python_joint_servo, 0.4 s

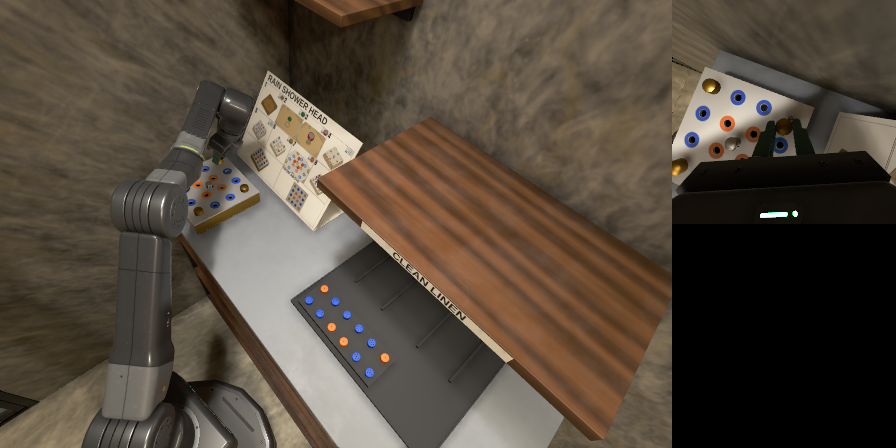R joints -35 56 25 24 92 -70, 637 439 87, -14 40 -91, 96 29 -2, 24. Torso joints 290. Base. Camera 216 -278 803, 52 32 -79, 63 -77 10
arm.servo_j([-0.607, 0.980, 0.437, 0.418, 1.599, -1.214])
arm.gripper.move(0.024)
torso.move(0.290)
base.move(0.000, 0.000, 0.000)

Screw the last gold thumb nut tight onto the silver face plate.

arm.servo_j([-0.614, 1.024, 0.379, 0.442, 1.602, -1.259])
arm.gripper.move(0.000)
